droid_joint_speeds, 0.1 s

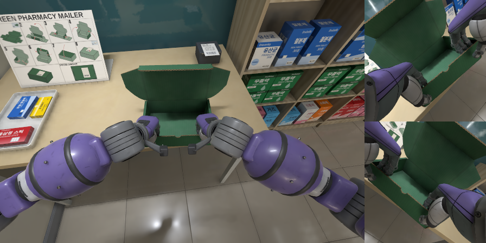R joints 47 36 -56 125 10 -82 55, 422 -69 66, 5 1 -100, 98 17 5, 13, tips 15 33 124, 21 64 125, 4 58 126, -13 59 121. L joints 47 40 -57 128 9 -83 59, 416 94 66, 5 0 -100, -99 11 -5, 13, tips 15 -31 124, 21 -61 125, 4 -58 125, -13 -59 121. Torso joints 467. Base. Head 0 54. Camera 142 0 545, 59 0 -81, 0 -100 0

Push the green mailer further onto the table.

[0.00, 0.00, 0.00, 0.00, 0.00, 0.00, 0.00, 0.94, 0.000, 0.012, 0.000, 0.000, -0.009, 0.005, 0.000, -0.016, 0.000, 0.000, -0.016, 0.000, 0.00, 0.00, 0.00, 0.00, 0.00, 0.00, 0.00, 0.94, 0.000, -0.013, 0.000, 0.000, 0.018, 0.000, 0.000, 0.016, 0.000, 0.000, 0.016, 0.000, 0.000, 0.000, 0.000, 0.00, 0.00, 0.00]
